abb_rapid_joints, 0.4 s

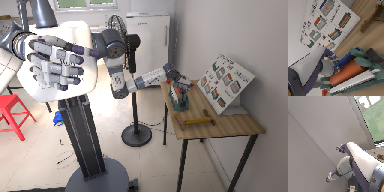R joints 70 13 -50 133 13 -90 125, 473 84 581, 42 88 -22, 91 -38 19, 96, tips 15 -12 123, 21 106 124, 4 106 125, -13 107 122, -28 104 102. L joints -25 4 85 109 12 -65 -9, -19 698 91, -30 18 -94, -31 -95 -8, 9, tips 14 -33 125, 24 -57 126, 6 -58 126, -10 -43 56, -22 -42 51. Torso joints 752. Camera 798 62 685, -78 32 -53, 40 92 -3
T_ROB_R: MoveAbsJ [69.5,12.5,-50.5,132.5,12.7,-90.1,124.9], vmax, fine, tool0;
T_ROB_R: g_MoveTo 96.0;
T_ROB_R: Set_thumb [14.9,-12.0,123.1];
T_ROB_R: Set_index [21.1,105.6,124.2];
T_ROB_R: Set_middle [3.9,106.3,125.3];
T_ROB_R: Set_ring [-12.5,106.7,121.6];
T_ROB_R: Set_little [-28.1,104.4,102.2];
T_ROB_L: MoveAbsJ [-25.3,3.5,85.3,109.2,12.3,-65.1,-8.9], vmax, fine, tool0;
T_ROB_L: g_MoveTo 9.3;
T_ROB_L: Set_thumb [14.0,-33.5,124.5];
T_ROB_L: Set_index [23.7,-57.3,125.8];
T_ROB_L: Set_middle [6.2,-58.4,125.7];
T_ROB_L: Set_ring [-10.5,-43.2,55.7];
T_ROB_L: Set_little [-21.8,-41.6,50.8];
Set_torso [751.7];

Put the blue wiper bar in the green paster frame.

T_ROB_L: MoveAbsJ [-27.1,5.8,87.3,113.8,14.4,-71.9,-8.2], vmax, fine, tool0;
T_ROB_L: g_MoveTo 18.4;
T_ROB_L: Set_thumb [14.0,-28.5,124.5];
T_ROB_L: Set_index [23.6,-63.0,125.7];
T_ROB_L: Set_middle [6.2,-62.7,125.5];
T_ROB_L: Set_ring [-10.5,-42.2,57.7];
T_ROB_L: Set_little [-21.8,-40.6,51.8];
